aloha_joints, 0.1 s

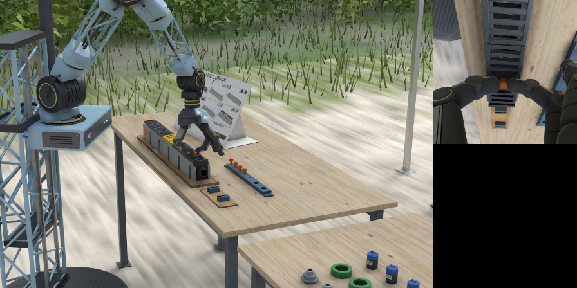R joints 26 34 48 132 -56 36 35, 529 104 98, 5 -7 -100, 85 52 1, 9, tips 0 -20 157, 30 98 175, 0 13 160, -30 95 176. Torso joints 502. Base. Camera 989 -2410 925, -14 94 -30, 99 15 0
[0.454, 0.595, 0.844, 2.298, -0.979, 0.636, 0.604, 0.06, 0.000, -0.020, 0.157, 0.030, 0.098, 0.175, 0.000, 0.013, 0.160, -0.030, 0.095, 0.176, 0.502, 0.000, 0.000, 0.000]

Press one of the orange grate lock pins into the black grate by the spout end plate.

[0.434, 0.620, 0.816, 2.299, -1.020, 0.620, 0.637, 0.00, 0.000, -0.002, 0.148, 0.030, 0.098, 0.174, 0.000, -0.013, 0.143, -0.030, 0.098, 0.175, 0.502, 0.000, 0.000, 0.000]
